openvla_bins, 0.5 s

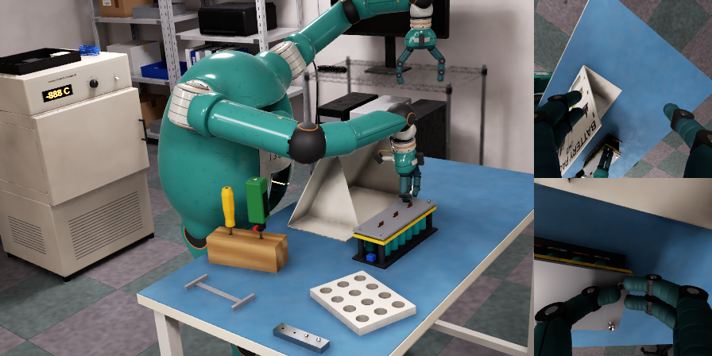R 379 53 1786, 20 87 44, 40 -48 78, 3, tips 0 -11 129, 12 9 130, -12 8 130. L 458 -301 2020, 7 93 35, 99 -2 -14, 100, tips 0 59 145, 12 -58 147, -12 -58 147. Base. Camera 793, -8 -93 -35

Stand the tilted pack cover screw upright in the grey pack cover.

129 128 128 127 123 145 3 128 128 128 128 128 128 128 128 128 128 128 128 128 128 128 203 128 128 128 128 128 128 128 128 128 128 128 128
